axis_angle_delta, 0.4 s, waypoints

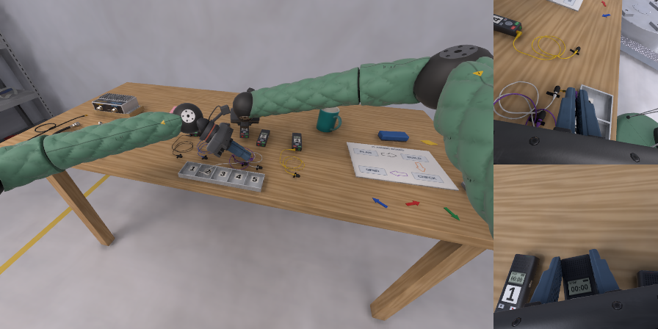R 963 84 38, 72 8 -69, 9 -100 -3, 37. L 681 53 75, -6 -83 -56, -100 4 4, 4. Camera 149 10 478, 77 6 -64, 8 -100 0

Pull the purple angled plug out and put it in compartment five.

right position: 0.3 0.0 -1.9; rotation: -0.92 -0.22 -0.33 1.8; gripper: 2.7
left position: -3.6 -1.4 -1.0; rotation: 0.03 -0.10 -0.99 4.1; gripper: 0.0
